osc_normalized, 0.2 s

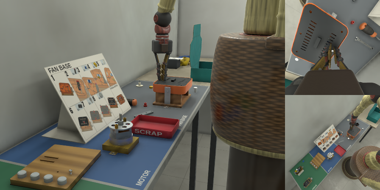R 538 -254 118, 0 0 -100, 74 68 0, 7. Base. Camera -88 995 414, 49 -83 -27, -86 -51 0

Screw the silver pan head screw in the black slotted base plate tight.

[-0.001, 0.003, 0.003, 0.001, 0.001, -0.026, 1.00, 0.000, 0.000, 0.000]
